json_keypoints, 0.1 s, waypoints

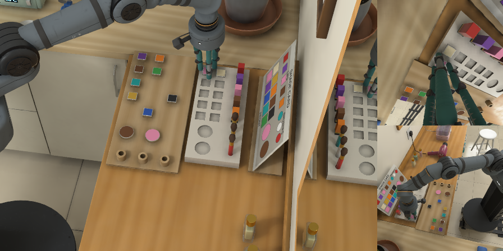R 735 90 43, 6 1 -100, 71 -70 4, 33. Base. Camera 237 -1028 1477, 21 54 -82, 94 -35 1
{"arm": {"points": [727.8, 89.4, 162.7, 716.6, 108.9, 42.0, 754.2, 72.0, 44.0]}, "base": [0.0, 0.0, 0.000]}

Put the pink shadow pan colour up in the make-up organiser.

{"arm": {"points": [727.4, 89.4, 162.9, 714.5, 110.2, 42.0, 755.8, 71.0, 44.3]}, "base": [-0.1, 0.0, -0.001]}
